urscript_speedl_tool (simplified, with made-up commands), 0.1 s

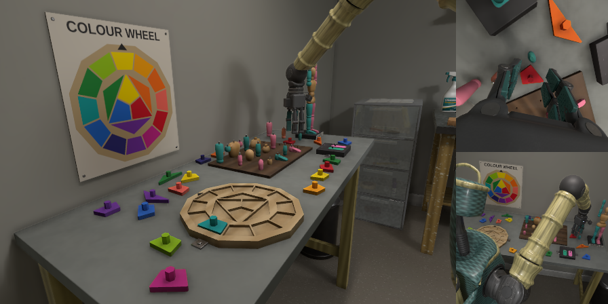R 283 229 1149, 0 100 -1, 16 -1 -99, 50. Base. Camera 297, -1 27 96, 100 4 0

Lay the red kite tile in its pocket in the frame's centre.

speedl(in_tool([-0.045, 0.010, -0.008, 0.00, -0.02, 0.25]), a=5)
rq_move(141)
set_base([0.000, 0.000, 0.00])
